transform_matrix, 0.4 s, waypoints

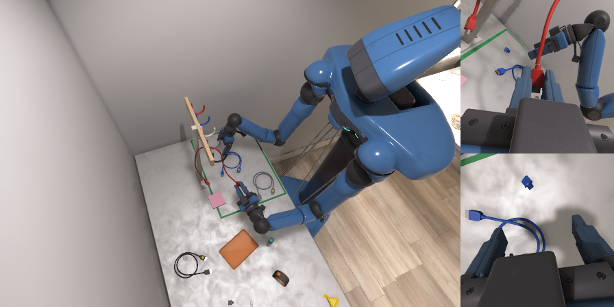R 494 -280 93, 29 0 -96, 1 -100 0, 94. L 487 20 174, 16 -98 -9, -79 -18 58, 19. Camera 719 506 1312, -18 -50 -85, -96 27 4
right matrix: 0.958 0.014 0.287 0.494 0.015 -1.000 0.001 -0.280 0.287 0.003 -0.958 0.093; gripper: 0.094
left matrix: 0.590 -0.791 0.165 0.487 0.029 -0.184 -0.983 0.020 0.807 0.584 -0.086 0.174; gripper: 0.019

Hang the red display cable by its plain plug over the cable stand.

right matrix: 0.958 0.015 0.287 0.494 0.015 -1.000 0.001 -0.281 0.287 0.003 -0.958 0.093
left matrix: 0.391 -0.878 0.274 0.544 -0.033 -0.312 -0.950 -0.032 0.920 0.362 -0.151 0.132; gripper: 0.000
